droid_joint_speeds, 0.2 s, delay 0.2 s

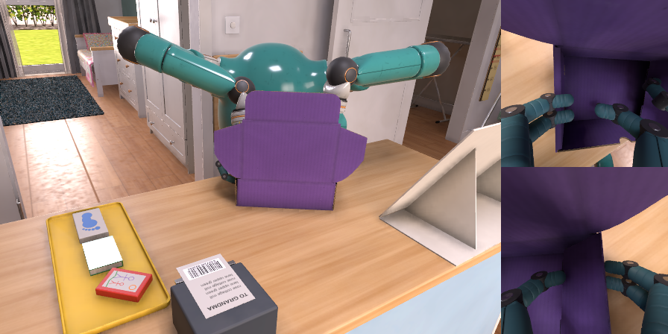R joints 141 62 -102 120 -110 64 10, 558 -78 842, 53 9 -84, -3 -99 -12, 48, tips 0 -33 130, 12 32 131, -12 32 131. L joints 136 66 -89 105 -74 74 -25, 529 93 876, 12 -17 -98, -5 -98 17, 26, tips 0 22 129, 12 -22 130, -12 -21 131. Torso joints 308. Base. Camera 1375 -77 1269, -91 1 -42, -1 100 3

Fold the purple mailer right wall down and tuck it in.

[-0.03, -0.07, -0.06, 0.06, -0.34, 0.11, 0.23, 0.63, 0.000, -0.005, 0.006, 0.000, -0.027, 0.000, 0.000, 0.000, 0.000, 0.00, 0.00, 0.00, 0.00, 0.00, 0.00, 0.00, 0.74, 0.000, 0.000, 0.000, 0.000, 0.000, 0.000, 0.000, 0.000, 0.000, 0.000, 0.000, 0.000, 0.00]
